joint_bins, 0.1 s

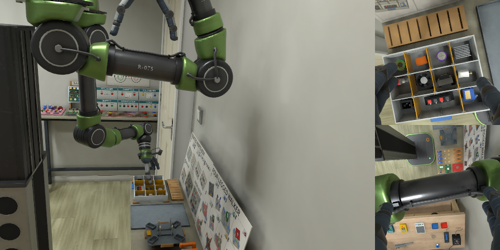R joints -4 76 129 -3 115 2, 274 -202 1619, 0 0 -100, 100 0 0, 126, tips 0 -75 146, 12 74 147, -12 74 147. L joints 47 -5 91 29 -109 22, 372 410 912, 34 2 -94, -28 -95 -13, 114, tips 0 66 145, 12 -65 147, -12 -65 147. Torso joints 829. Base. Camera 235 -981 1625, 20 93 -30, 98 -18 8

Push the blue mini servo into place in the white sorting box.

128 128 128 128 128 128 255 128 128 128 128 128 128 128 128 128 132 127 128 134 129 133 246 128 129 128 128 127 128 128 127 128 128 128 128 128
